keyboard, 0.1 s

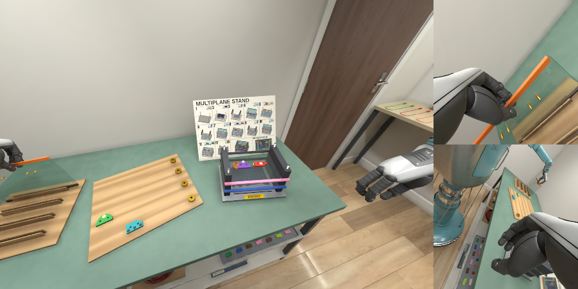R 391 326 204, 0 100 0, -100 0 4, 26, tips 16 26 125, 24 67 126, 6 68 126. L -696 383 349, -17 98 -7, 29 -2 -96, 0, tips 15 -39 124, 24 -54 125, 6 -54 126. Base. Head 4 39. Camera 558, 0 63 77, 100 0 0

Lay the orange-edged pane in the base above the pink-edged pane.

R> x1 L> d4 r12
